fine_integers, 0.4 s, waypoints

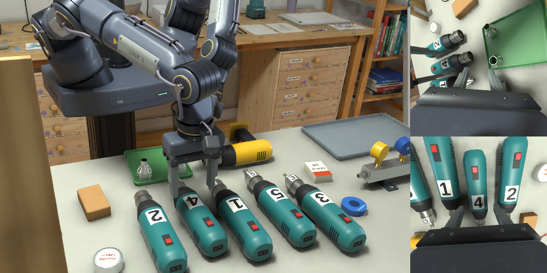R 665 -113 90, 0 0 -100, -12 -99 0, 69. L 525 -33 92, 28 -46 -84, -76 43 -49, 45. Camera 1245 -460 574, -74 47 -48, 52 85 4
66499,-11297,8974,31334,-1832,-22,6865,52501,-3339,9239,-14213,26281,-8737,4454

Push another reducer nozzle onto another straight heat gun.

66507,-11298,8960,31415,-1974,76,6865,51208,-4077,9209,-20048,23488,-11480,4454
